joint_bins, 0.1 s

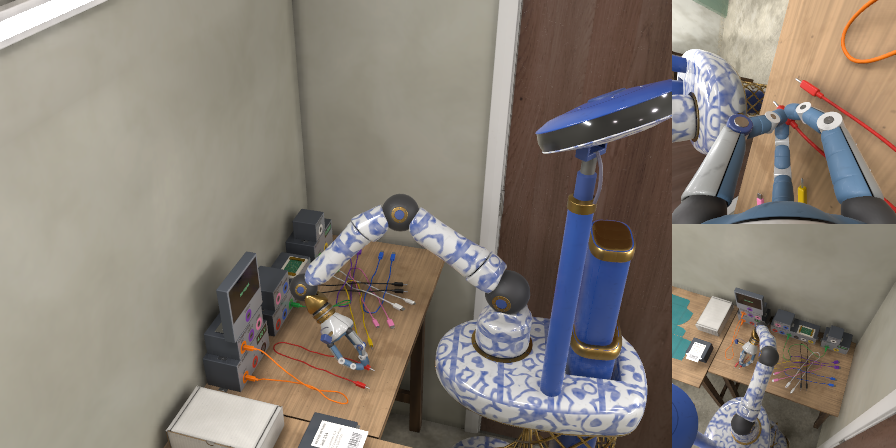R joints 16 53 31 88 3 84 37, 415 126 887, -68 31 -67, 61 -28 -75, 1, tips 0 -4 144, 10 3 146, -11 3 146. Torso joints 508. Base. Camera 140 1453 2189, 20 -82 -54, -98 -21 -4

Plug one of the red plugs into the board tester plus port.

128 128 128 127 128 129 128 10 128 128 128 127 128 127 129 129 127 128 128 128 128
